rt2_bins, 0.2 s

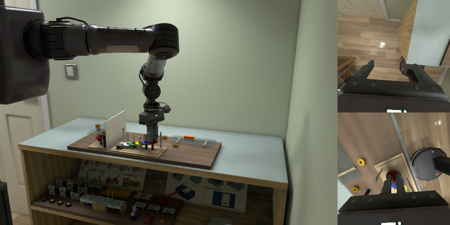R 422 -367 78, 0 0 -100, -94 34 0, 12. L 481 420 290, 0 0 -100, 0 -100 0, 110. Base. Camera -648 -799 497, 92 31 -25, 32 -95 0

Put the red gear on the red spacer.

0 128 128 127 128 129 126 205 128 128 128 128 128 128 0 128 128 128
